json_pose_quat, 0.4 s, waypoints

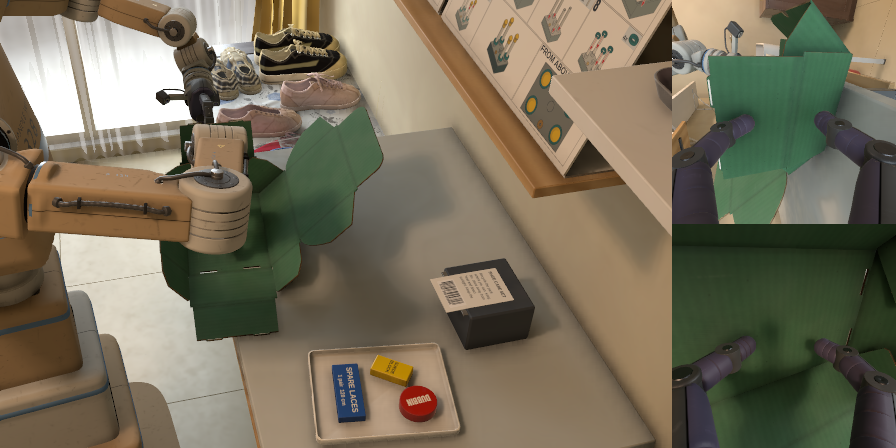R 391 -42 882, 17 43 -88, 19 87 46, 51, tips 0 -33 145, 0 34 147. L 406 142 941, -14 -96 -24, -9 26 -96, 52, tips 0 35 147, 0 -34 146. Base. Camera 137 -1188 1873, 29 71 -65, 93 -36 2
{"right": {"position": [0.391, -0.042, 0.882], "rotation": [0.061, 0.111, 0.964, 0.232], "gripper": 0.051, "thumb": [0.000, -0.033, 0.145], "index": [0.000, 0.034, 0.147]}, "left": {"position": [0.406, 0.142, 0.941], "rotation": [0.085, -0.006, -0.788, 0.610], "gripper": 0.052, "thumb": [0.000, 0.035, 0.147], "index": [0.000, -0.034, 0.146]}, "base": [0.000, 0.000, 0.000]}

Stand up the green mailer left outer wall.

{"right": {"position": [0.389, -0.044, 0.873], "rotation": [0.059, 0.112, 0.964, 0.234], "gripper": 0.071, "thumb": [0.000, -0.054, 0.146]}, "left": {"position": [0.413, 0.071, 0.944], "rotation": [0.045, -0.079, -0.813, 0.575], "gripper": 0.054, "thumb": [0.000, 0.036, 0.147], "index": [0.000, -0.036, 0.146]}}
